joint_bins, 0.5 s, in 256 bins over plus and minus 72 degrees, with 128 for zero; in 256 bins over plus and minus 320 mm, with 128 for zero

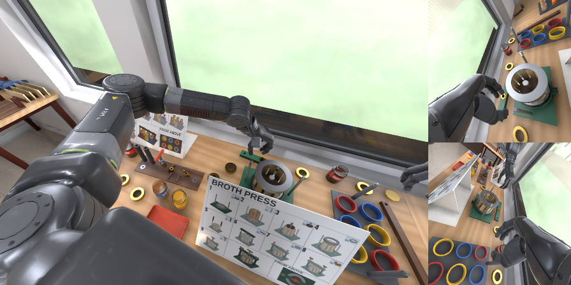R joints 103 65 -107 76 132 -74 -74, 473 -375 292, 0 0 -100, 21 98 0, 31, tips 15 23 124, 23 69 125, 7 70 125, -10 40 66, -21 39 59. L joints 88 38 -98 105 70 -49 26, 471 56 215, -1 3 -100, -66 75 3, 33, tips 15 -23 125, 24 -71 125, 6 -71 125, -10 -40 66, -21 -39 60. Torso joints 374. Base. Head 27 48. Camera 64 35 684, 59 31 -75, 46 -89 0

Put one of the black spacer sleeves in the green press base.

127 128 128 128 128 128 127 82 128 128 128 128 128 128 128 128 128 128 128 128 128 128 128 121 165 132 128 182 126 29 87 128 128 128 128 128 128 128 128 128 128 128 128 128 128 128 129 128 128 128 128 128
